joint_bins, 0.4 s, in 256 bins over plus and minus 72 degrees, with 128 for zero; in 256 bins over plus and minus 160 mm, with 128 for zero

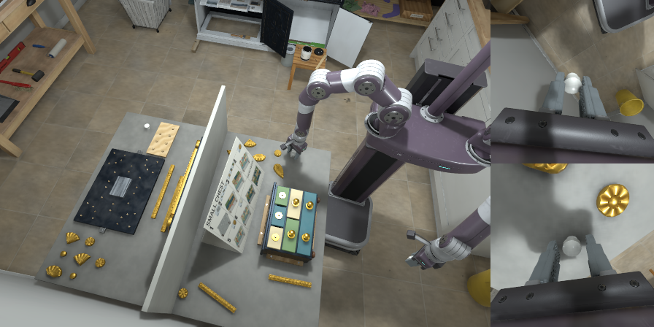R joints 91 55 51 78 -2 -5 121, 57 -477 26, 0 0 -100, -51 -86 0, 42. L joints -18 41 34 73 0 31 73, 478 52 203, 0 0 -100, -82 57 0, 26. Torso joints 938. Base. Camera 863 -513 1255, -47 -13 -87, -31 95 3

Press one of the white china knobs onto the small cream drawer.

128 129 128 127 128 128 128 113 128 128 128 128 128 128 128 3 128 128 128 128
